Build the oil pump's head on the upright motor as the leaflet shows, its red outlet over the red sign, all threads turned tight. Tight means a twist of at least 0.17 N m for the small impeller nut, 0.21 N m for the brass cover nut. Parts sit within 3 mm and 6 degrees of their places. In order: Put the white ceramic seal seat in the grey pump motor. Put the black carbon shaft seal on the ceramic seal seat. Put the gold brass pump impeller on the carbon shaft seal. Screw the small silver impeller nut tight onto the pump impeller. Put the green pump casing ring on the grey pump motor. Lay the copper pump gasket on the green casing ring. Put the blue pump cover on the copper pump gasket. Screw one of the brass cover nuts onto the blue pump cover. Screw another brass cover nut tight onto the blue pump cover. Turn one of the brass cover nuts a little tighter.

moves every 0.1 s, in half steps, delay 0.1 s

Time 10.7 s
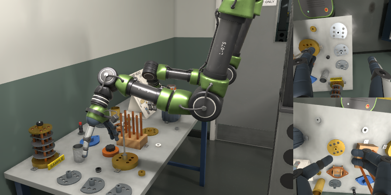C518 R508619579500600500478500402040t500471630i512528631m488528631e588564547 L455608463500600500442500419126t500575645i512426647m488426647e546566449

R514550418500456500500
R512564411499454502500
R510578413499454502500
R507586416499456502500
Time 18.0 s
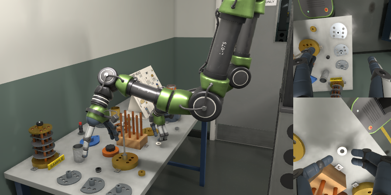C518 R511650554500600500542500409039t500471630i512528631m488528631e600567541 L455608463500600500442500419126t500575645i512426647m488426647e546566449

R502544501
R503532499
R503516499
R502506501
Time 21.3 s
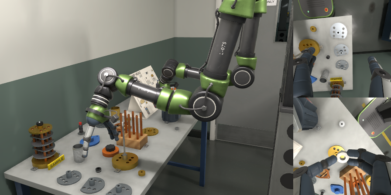C518 R522617594500600499541499409021t500481629i512519631m488518631e608567543 L455608463500600500442500419126t500575645i512426647m488426647e546566449

R531424603500502500500
R535430606501506498500
R537448611501508498500
R540470616500512500500
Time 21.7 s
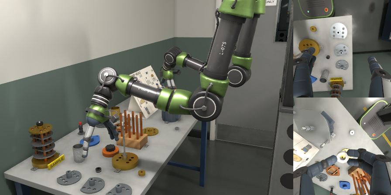C518 R527605613500600499540499408021t500481629i512519631m488518631e604567547 L455608463500600500442500419126t500575645i512426647m488426647e546566449

R535494612500512500500
R528512602
R517520582
R510520558
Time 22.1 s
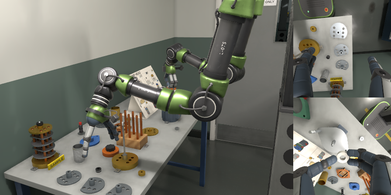C518 R532604632500600498534498406021t500481629i512519631m488518631e598566555 L455607463500600500442500419126t500575645i512426647m488426647e546566449

R503514535
hold
R501500504
hold
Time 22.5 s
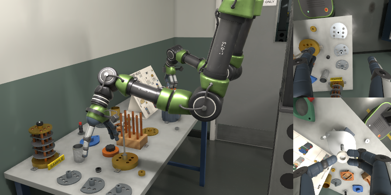C518 R533606638500600498534498406021t500481629i512519631m488518631e596565559 L455607463500600500442500419126t500575645i512426647m488426647e546566449

R503498499
hold
hold
hold
R501498496
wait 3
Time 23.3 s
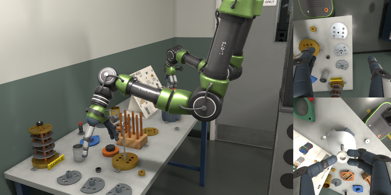C518 R533606638500600498534499406021t500481629i512519631m488518631e596565559 L455608463500600500442500419126t500575645i512426647m488426647e546566449

R503512499
R502528501501500498500
R502542501
R500548500
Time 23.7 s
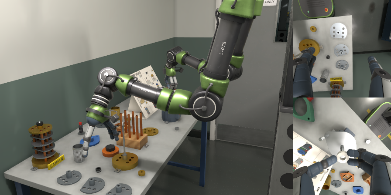C518 R533609638501600498534498406021t500481629i512519631m488518631e596565559 L455607463500600500442500419126t500575645i512426647m488426647e546566449

R501550498
R501552496
R503550497
R503548499
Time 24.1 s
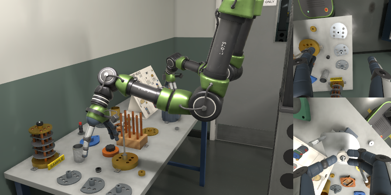C518 R533619638501600498534498406021t500481629i512519631m488518631e597565558 L455607463500600500442500419126t500575645i512426647m488426647e546566449

R503538499
R501526498
R501514498
hold
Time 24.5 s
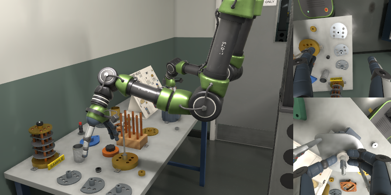C518 R533625638501600499534498406020t500481628i512519631m488518631e597565558 L455607463500600500442500419126t500575645i512426647m488426647e546566449

hold
hold
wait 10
Rt500501500i500498499m500498499 L497498509500506500500t500491500i500509500m500509500
R503502499t500499500i500499500m500499500 L493500521500512500500t500488500i500512500m500512500
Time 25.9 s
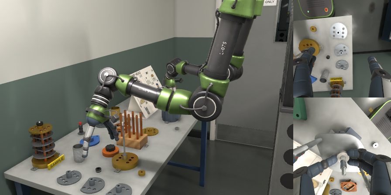C518 R533625638501600499534499406020t500481628i512519631m488518631e597565558 L455607463500600500442500419126t500575645i512426647m488426647e546566449

R503500499t500498500i500502500m500502500 L489510532500518500500t500489500i500511500m500511500
R503496499t500497500i500503500m500503500 L488522536500522500500t500489500i500511500m500511500
R501482498t500496500i500504500m500504500 L488528536500524500500t500489500i500511500m500511500
R501462498t500492501i500507500m500508500 L491530535500526500500t500489500i500511500m500511500
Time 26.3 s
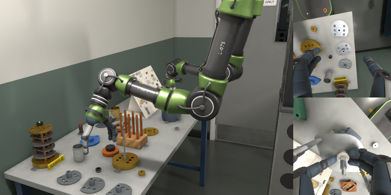C518 R533625638501600499534499406024t500480628i512521631m488520631e597565558 L454609468500600500434500424105t500562646i512440647m488440647e545565450

R501432498 L492528531502526501500t500489500i500511500m500511500
R503410497t500495501 L493528527502526501500t500489498i500511497m500511497
R503400497502500501500i500502500 L493528527502526501500t500489493i500511492m500511492
R503402499 L491528527500526500500t500488487i500512486m500512486
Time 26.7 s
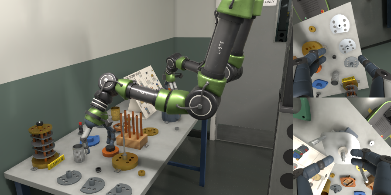C518 R533615638501600499534499406038t500472629i512527631m488527631e597565558 L452615474500600500423500436077t500548646i512454646m488454646e544565451

R503420499 L492528525500526500500t500488486i500512487m500512487
R500442500 L492528525500526500500t500489490i500510491m500510491
R500468500500500500500 L492526525501526503500t500497499i500501499m500501499
R501484498 L492526523501526503500t500491496i500506497m500506497
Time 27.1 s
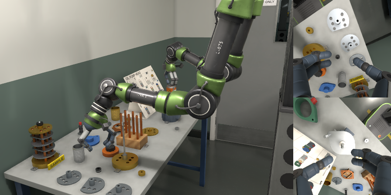C518 R533601638500600500534500406039t500471629i512528631m488528631e596565559 L450620478501600500414500449045t500532631i512470632m488470632e543565452

L492524523502526501500t500498498i500501499m500501499
L494526523500526500500t500488493i500509496m500509496
L492526523500526500500t500501500i500500501m500500501
L494528523500526500500
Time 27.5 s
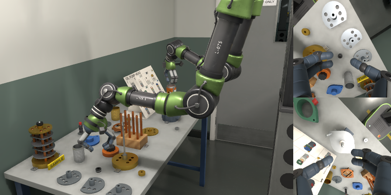C518 R533599638500600500534500406039t500471629i512528631m488528631e595564560 L448625483500600500407500464035t500525628i512474630m488474630e543565452

L492526523502526501500
L492526523502526501500i500499500m500499500
L493528521500524500500
L492530523500524500500
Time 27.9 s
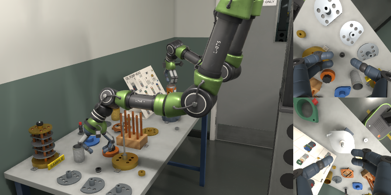C518 R533599638500600500534500406039t500471629i512528631m488528631e595564560 L447630487500600500402500479037t500527629i512473631m488473631e541564453

L492530523500526500500
L492530525501526503500
L494532525502526501500
L494536525502526501500
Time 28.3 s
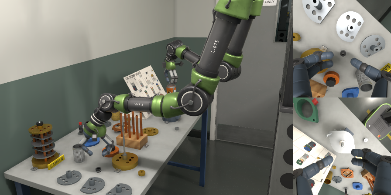C518 R533599638500600500534500406039t500471629i512528631m488528631e595564560 L445635492500600500400500495037t500527629i512473631m488473630e539563455

L492538525500526500500
L492542525500524500500
L494538519499520502500
L498534514502516501500
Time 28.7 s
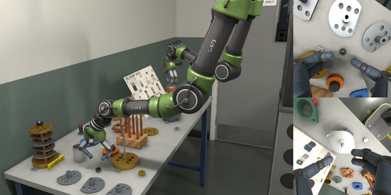C518 R533599638500600500534500406039t500471629i512528631m488528631e595564560 L443642496501600499401501510037t500527629i512473630m488473630e535562457

L500520506502510501500
R503498499 L499508502
hold
hold
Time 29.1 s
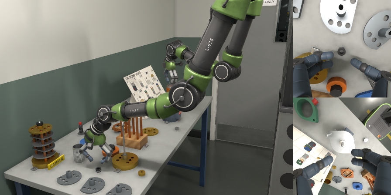C518 R533599638500600500534500406039t500471629i512528631m488528631e595564560 L443647499500600500402500518037t500527629i512473630m488473630e532561458

hold
L503514499
L503530499
L503546499
L503550499
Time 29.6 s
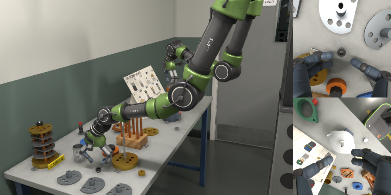C518 R533599638500600500534500406039t500471629i512528631m488528631e595564560 L443649499500600500402500518037t500527629i512473630m488473630e531560459

L503542499
L503530497
L503516499
hold
